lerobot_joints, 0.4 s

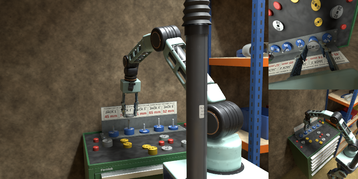R joints -22 37 -13 74 7 59 6, 650 149 139, 20 1 -98, -6 100 0, 49. Torso joints 421. Base. Camera -647 432 440, 96 -23 -13, -24 -97 -3
{"j1.pos": -22.2, "j2.pos": 37.2, "j3.pos": -12.6, "j4.pos": 73.7, "j5.pos": 6.9, "j6.pos": 58.6, "j7.pos": 6.3, "grip.pos": 35, "t1.pos": 420.8, "forward.pos": 0.0, "left.pos": 0.0, "turn_left.pos": 0.0}

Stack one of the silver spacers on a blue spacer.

{"j1.pos": -26.7, "j2.pos": 46.2, "j3.pos": -11.6, "j4.pos": 60.7, "j5.pos": 6.6, "j6.pos": 62.2, "j7.pos": 12.8, "grip.pos": 28, "t1.pos": 420.9, "forward.pos": -0.2, "left.pos": 0.0, "turn_left.pos": 0.0}
